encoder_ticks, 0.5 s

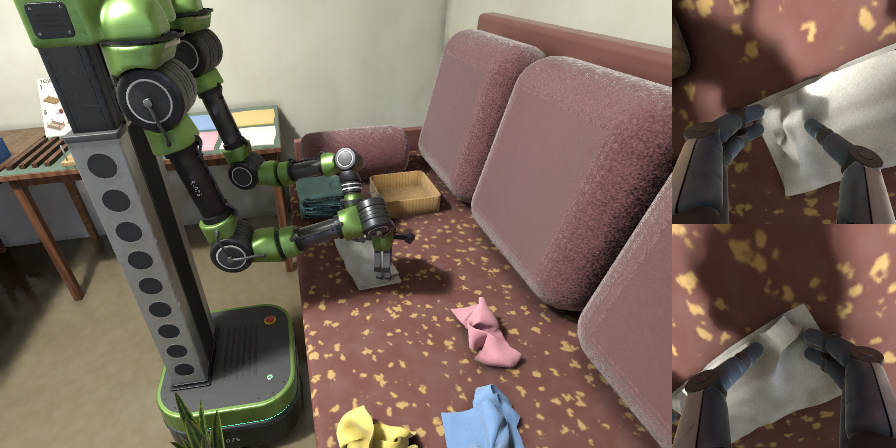R joints 4 5 100 38 -85 110, 546 -187 724, 11 0 -99, -39 -92 -4, 44, tips 0 -31 145, 12 30 147, -12 30 147. L joints -20 8 96 35 -92 92, 517 4 723, 23 1 -97, -32 -94 -8, 44, tips 0 31 145, 12 -30 146, -12 -30 147. Torso joints 519. Base. Camera 322 -1043 1454, 9 83 -55, 99 -14 -5
2097,2110,3183,2482,1081,3305,44,0,-31,145,12,30,147,-12,30,147,1816,2145,3145,2447,1006,3091,44,0,31,145,12,-30,146,-12,-30,147,519,0,0,2048

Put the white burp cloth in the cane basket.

2099,2112,3189,2482,1074,3309,44,0,-31,145,12,30,147,-12,30,146,1818,2146,3152,2447,998,3094,44,0,31,146,12,-30,147,-12,-31,147,519,0,0,2048
